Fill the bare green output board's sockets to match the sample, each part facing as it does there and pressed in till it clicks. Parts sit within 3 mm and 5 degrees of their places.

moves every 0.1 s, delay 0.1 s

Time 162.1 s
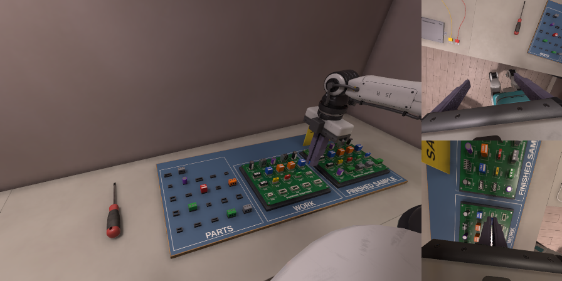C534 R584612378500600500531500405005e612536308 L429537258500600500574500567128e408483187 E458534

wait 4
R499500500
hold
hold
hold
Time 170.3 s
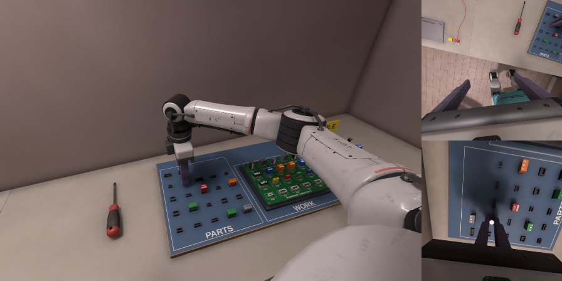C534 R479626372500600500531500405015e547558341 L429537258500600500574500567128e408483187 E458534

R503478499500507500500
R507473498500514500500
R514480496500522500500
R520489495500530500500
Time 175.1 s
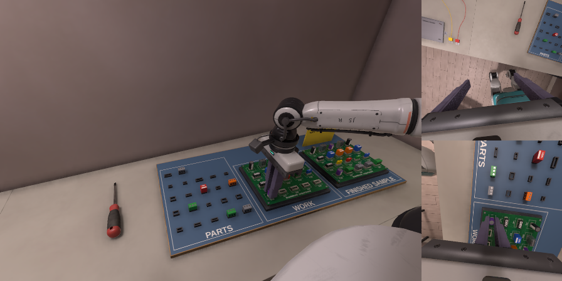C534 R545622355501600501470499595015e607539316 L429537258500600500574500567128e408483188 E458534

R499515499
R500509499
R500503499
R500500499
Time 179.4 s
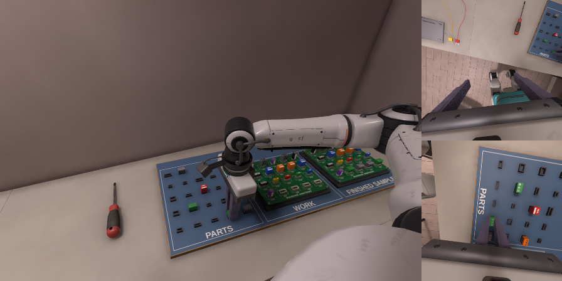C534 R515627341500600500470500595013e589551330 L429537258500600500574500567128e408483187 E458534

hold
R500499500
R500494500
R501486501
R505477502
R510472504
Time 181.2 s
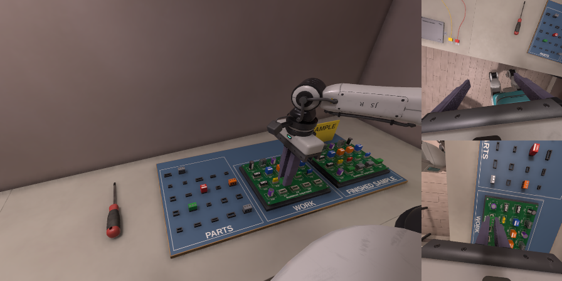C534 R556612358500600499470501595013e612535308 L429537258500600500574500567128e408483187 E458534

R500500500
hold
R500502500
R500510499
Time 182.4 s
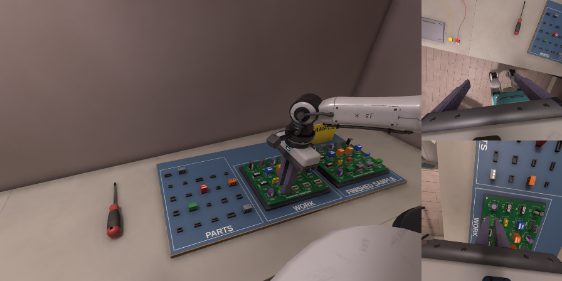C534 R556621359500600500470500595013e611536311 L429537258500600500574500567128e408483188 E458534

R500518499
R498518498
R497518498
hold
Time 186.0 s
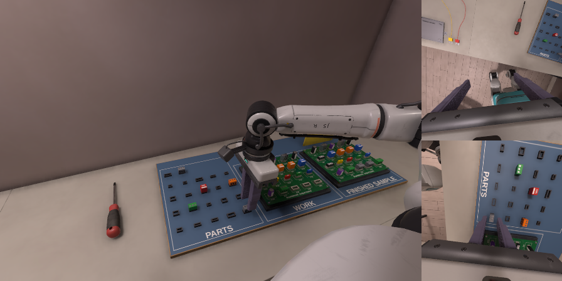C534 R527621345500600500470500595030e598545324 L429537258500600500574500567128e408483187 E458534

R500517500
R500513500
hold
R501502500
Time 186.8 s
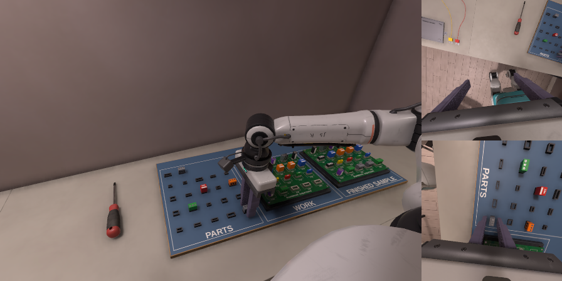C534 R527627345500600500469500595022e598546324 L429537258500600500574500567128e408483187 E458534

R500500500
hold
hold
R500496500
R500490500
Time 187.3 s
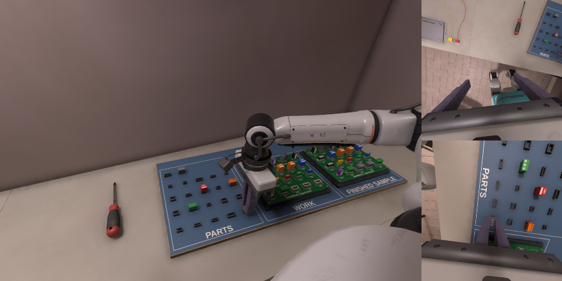C534 R527627345500600500469500595013e598546324 L429537258500600500574500567128e408483187 E458534

R502482501
R507473503
R515472506
R525479510
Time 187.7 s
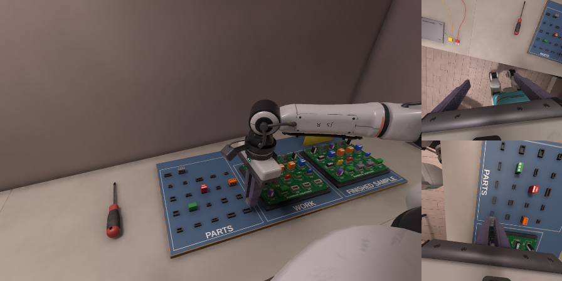C534 R530616346500600500469500595013e601543321 L429537258500600500574500567128e408483187 E458534

R533485514
R539488517e519486479
R542491518e519490477
R543495518e515490479
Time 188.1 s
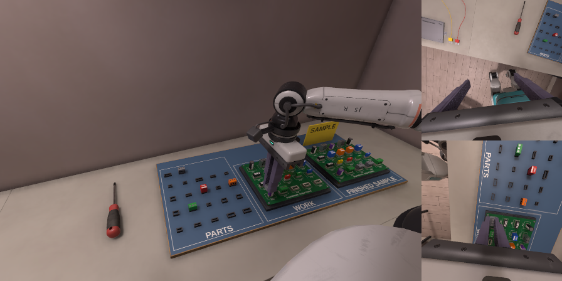C534 R547611353500600500469500595013e609537312 L429537258500600500574500567128e408483187 E458534

R541500517e512490482
R538503516e509491485
R531504513e505495491
R522504510
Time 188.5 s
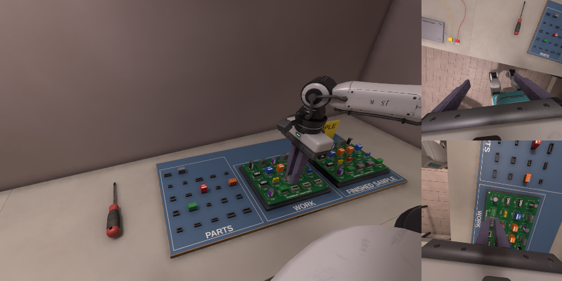C534 R563611360500600499469501595013e614533305 L429537258500600500574500567128e408483187 E458534

R513503507
hold
hold
hold
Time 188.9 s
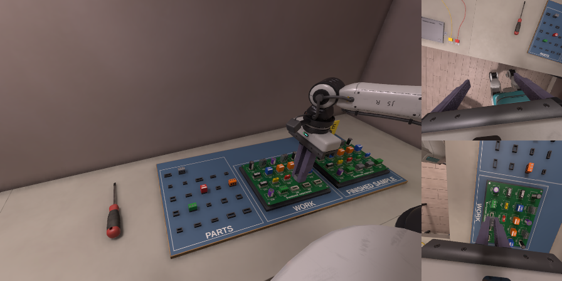C534 R567612361500600500469500595013e614533304 L429537258500600500574500567128e408483187 E458534

R500510499
R500519499
R500519500
R499513500
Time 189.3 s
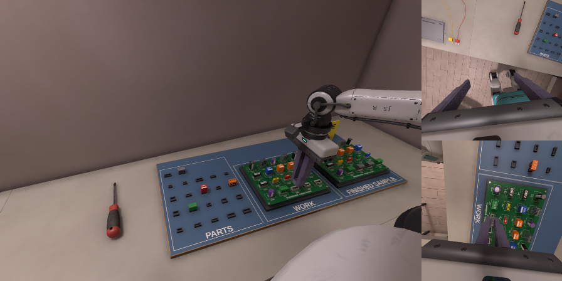C534 R567618361500600500469500595013e613533305 L429537258500600500574500567128e408483187 E458534

R499510500
R500508500
R501510500
R502514500
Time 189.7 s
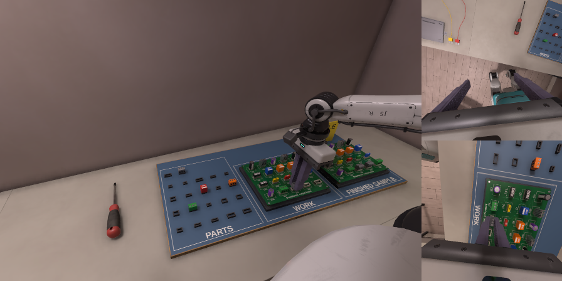C534 R567621362500600500469500595013e613534306 L429537258500600500574500567128e408483187 E458534

R501516499
R499516499
R497517498
R496517498
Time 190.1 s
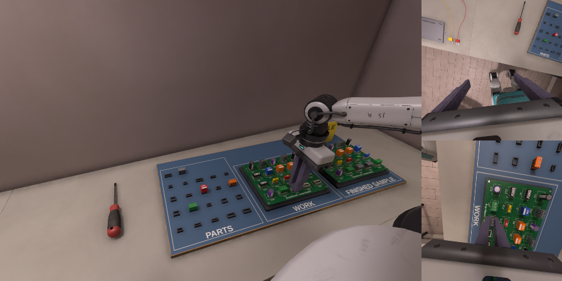C534 R567622362500600501469499595013e613534307 L429537258500600500574500567128e408483188 E458534

R497517498
R499516499
R500510499
R501503499
R500500499
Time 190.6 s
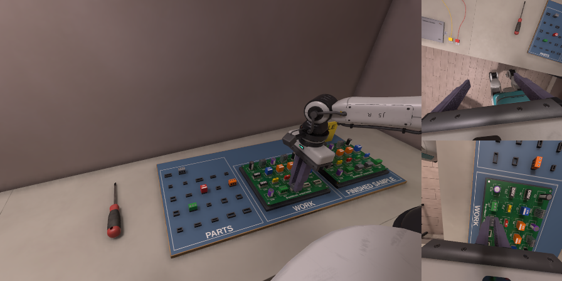C534 R567622362500600500469500595013e613533306 L429537258500600500574500567128e408483187 E458534

R500499499
R500498500
hold
hold
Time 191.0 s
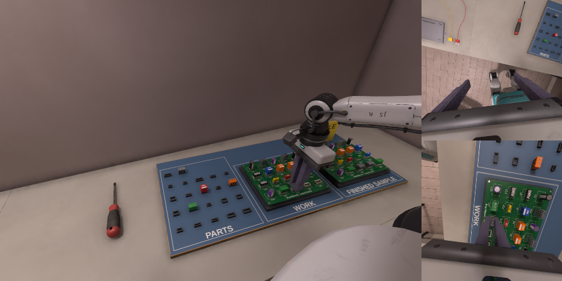C534 R566622361500600500469500595013e613533306 L429537258500600500574500567128e408483187 E458534

R500498499500500500517
hold
hold
hold
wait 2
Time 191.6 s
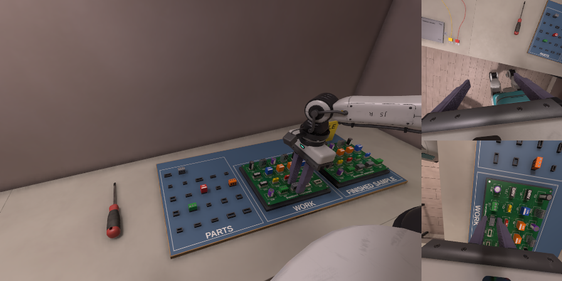C534 R567621361500600500469500595030e613533306 L429537258500600500574500567128e408483187 E458534

R500497501
R500491501
R497486501
R492484501
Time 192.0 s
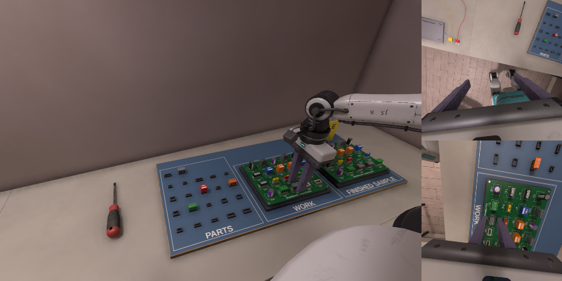C534 R566619361500600500469500595030e613533305 L429537258500600500574500567128e408483187 E458534

R482486504
R470491508
R460495511
R453497512
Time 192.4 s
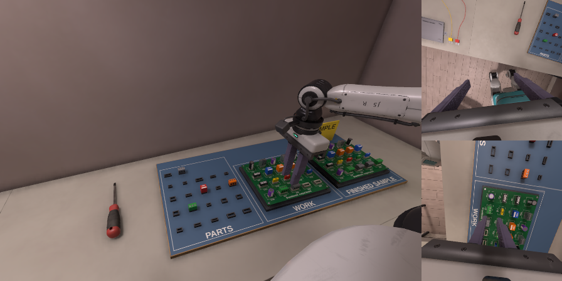C534 R556613364500600500469500595030e608537313 L429537258500600500574500567128e408483187 E458534

R450497513
R449497514
R449499514
R449501513e459515528
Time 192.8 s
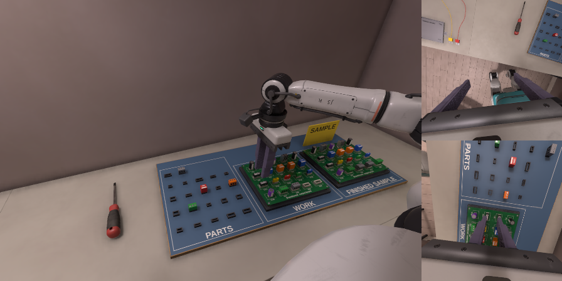C534 R534612370500600499469501595030e593547328 L429537258500600500574500567128e408483187 E458534

R449502513
R449502514
R449505513
R449507513
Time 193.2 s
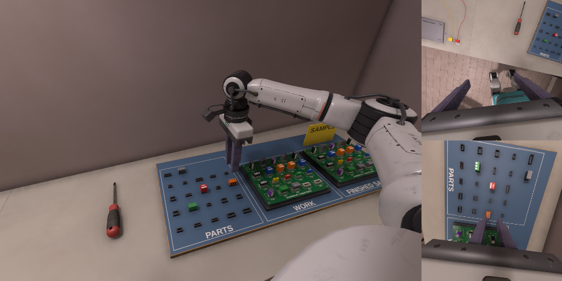C534 R512613376500600499469501595030e573552338 L429537258500600500574500567128e408483187 E458534

R449509513
R449509514
R451510513
R456510512
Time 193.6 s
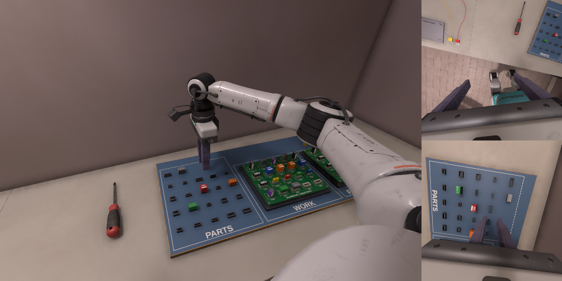C534 R489616381500600499469501595030e549555341 L429537258500600500574500567128e408483187 E458534

R464508510
R474506508
R485504505
R495502502
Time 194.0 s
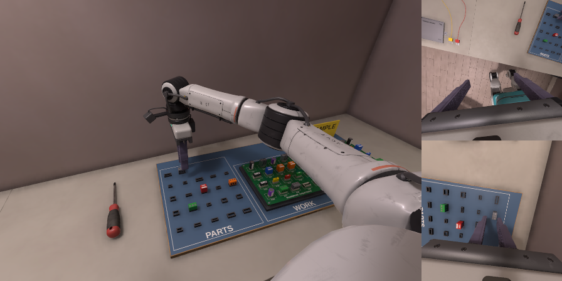C534 R475620385500600499469501595030e534554340 L429537258500600500574500567128e408483187 E458534

hold
hold
R500500501
R500502501
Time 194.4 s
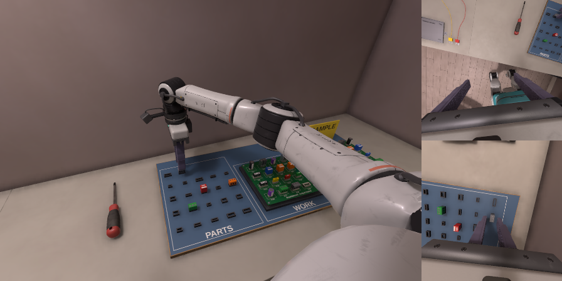C534 R474620385500600500469500595030e534555340 L429537258500600500574500567128e408483187 E458534

R500509501
R500517500
R500517500
R500512500
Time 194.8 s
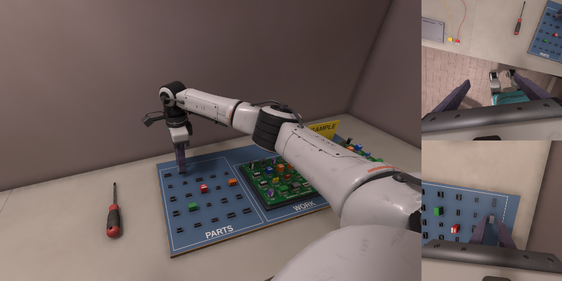C534 R474625385500600500469500595030e534557340 L429537258500600500574500567128e408483187 E458534

R500507500
hold
hold
R500499500500500500470
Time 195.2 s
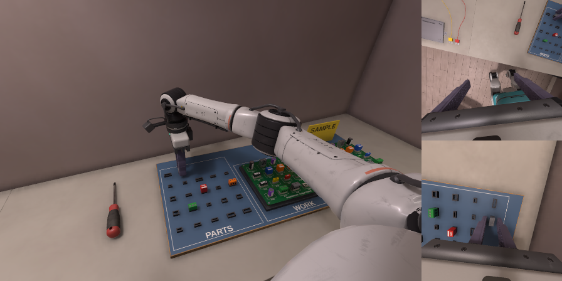C534 R475627386500600500469500595030e534558339 L429537258500600500574500567128e408483187 E458534

hold
hold
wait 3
R500499500
R500494500
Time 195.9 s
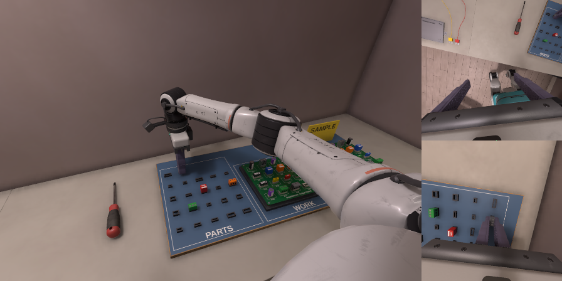C534 R475627386500600500469500595013e534558339 L429537258500600500574500567128e408483187 E458534

R500487500
R505478499
R512474497
R524479495
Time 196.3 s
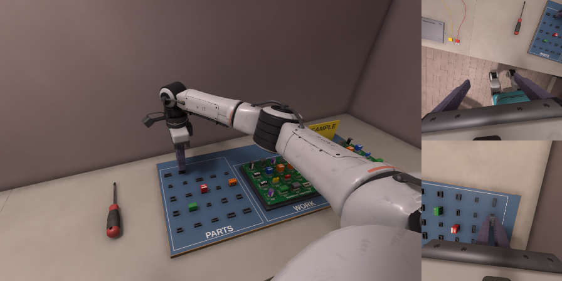C534 R476620385500600500469500595013e538554341 L429537258500600500574500567128e408483187 E458534

R535488493
R544492491
R549492490
R550492490
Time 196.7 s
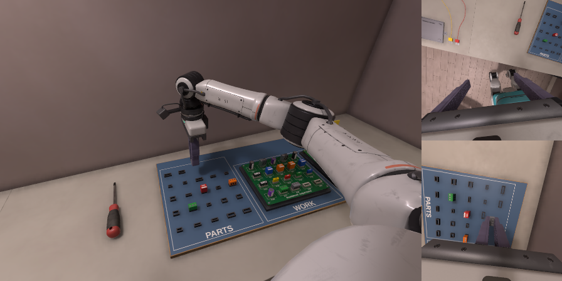C534 R492614382500600501469499595013e558553341 L429537258500600500574500567128e408483187 E458534

R550492490
R551494489
R551495490
R550496490
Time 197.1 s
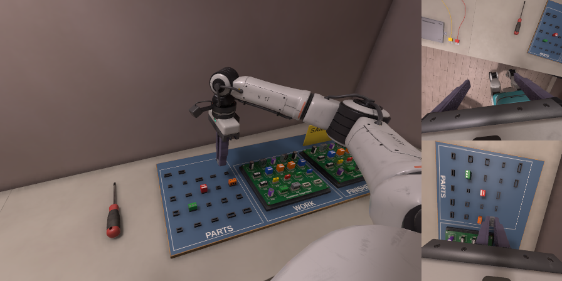C534 R515611377500600500469499595013e580550335 L429537258500600500574500567128e408483187 E458534

R550497490
R551498490
R551499490
R550501490
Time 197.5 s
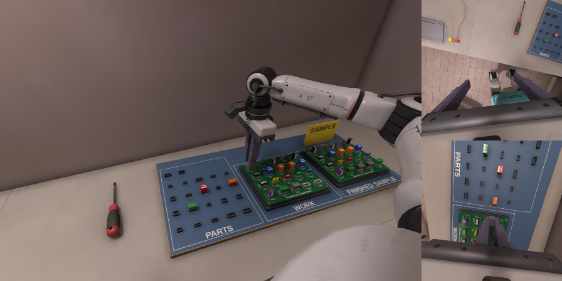C534 R537610373500600500469500595013e598544324 L429537258500600500574500567128e408483187 E458534

R550502489
R551503489
R550503490
R546504491e520487471
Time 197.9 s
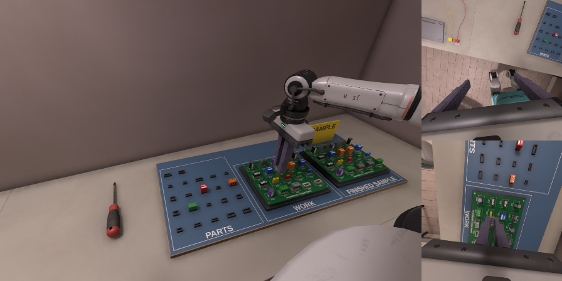C534 R560611368500600500469500595013e610535310 L429537258500600500574500567128e408483187 E458534

R541504492
R531503495
R521502496
R510501498
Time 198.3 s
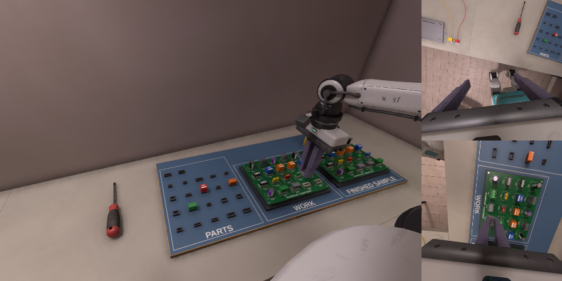C534 R575612365500600500469500595013e615532302 L429537258500600500574500567128e408483187 E458534

hold
R500500500
hold
R500501500
R500510500
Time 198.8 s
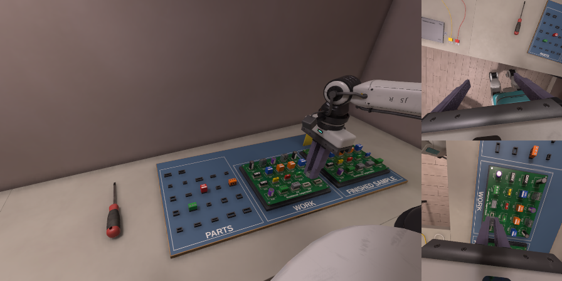C534 R577612365500600500469500595013e615531301 L429537258500600500574500567128e408483187 E458534

R500519500
R500518500
R500513500
R499510500
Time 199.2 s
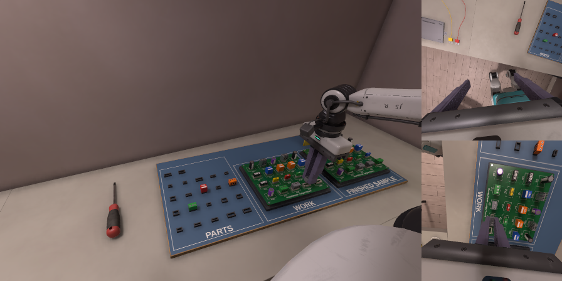C534 R577619364500600500469500595013e615532303 L429537258500600500574500567128e408483187 E458534

R499509500
R500511500
R501515500
R500517499
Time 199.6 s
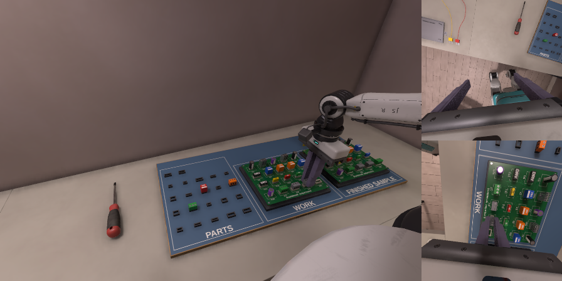C534 R577621365500600500469500595013e615532304 L429537258500600500574500567128e408483188 E458534

R498517499
R497518498
R495518498
R497518498499500500500
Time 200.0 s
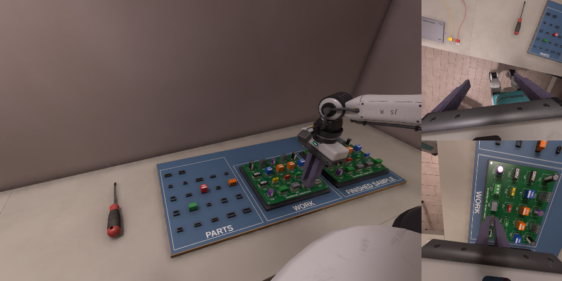C534 R577622366500600501470499595013e614532305 L429537258500600500574500567128e408483188 E458534

R498517499
R499511499
R500504499
R500501499
R500500500
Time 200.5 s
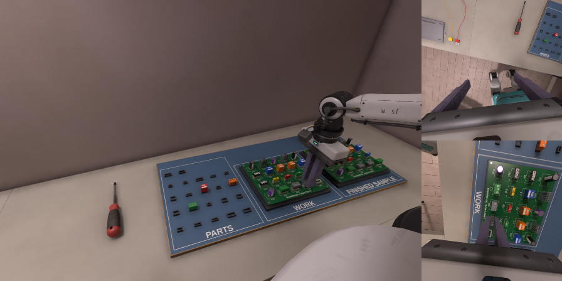C534 R577621365500600500470500595013e615531303 L429537258500600500574500567128e408483187 E458534

R500499500
hold
hold
R500499500500500500517
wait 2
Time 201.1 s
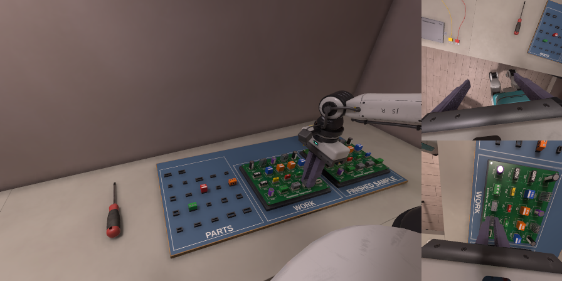C534 R577621365500600500469500595013e614531303 L429537258500600500574500567128e408483187 E458534

hold
hold
hold
R499497500
R499490500
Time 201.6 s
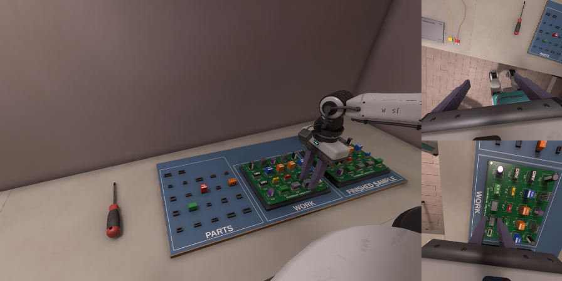C534 R577621365500600500469500595030e614531303 L429537258500600500574500567128e408483187 E458534

R497485499e502501497
R493484498e501503499
R484486496e498503504
R471491494e497505507
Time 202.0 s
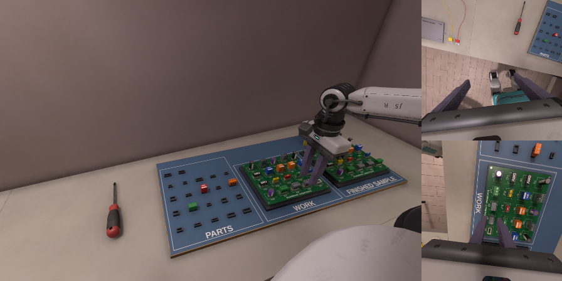C534 R575615364500600500469500595030e615532303 L429537258500600500574500567128e408483187 E458534

R461495492
R455497491
R451498489
R450498489
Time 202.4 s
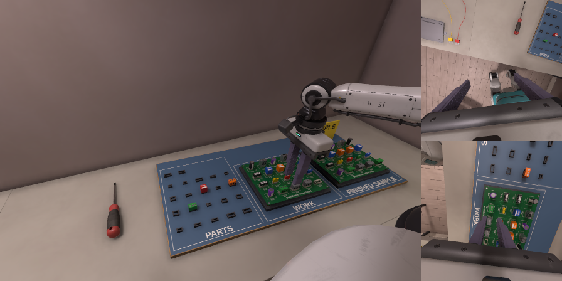C534 R557612360500600500469500595030e610536311 L429537258500600500574500567128e408483187 E458534

R450499490
R450500490
R450502490
R450503490
